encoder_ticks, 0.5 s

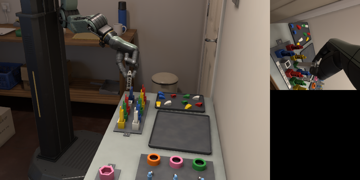R joints 38 -15 117 23 -54 -81, 465 -233 162, 28 -57 -78, 91 41 3, 3, tips 19 41 148, 22 72 150, 8 54 75, -13 51 67. Torso joints 784. Base. Camera 864 -1290 617, -30 85 -42, 94 34 1
2481,1877,3379,2309,1437,1127,3,19,41,148,22,72,150,8,54,75,-13,51,67,784,0,0,2048

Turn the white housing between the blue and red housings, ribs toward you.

2324,1875,3371,1915,1494,1616,0,22,56,143,24,56,144,8,53,76,-13,50,68,784,0,0,2048
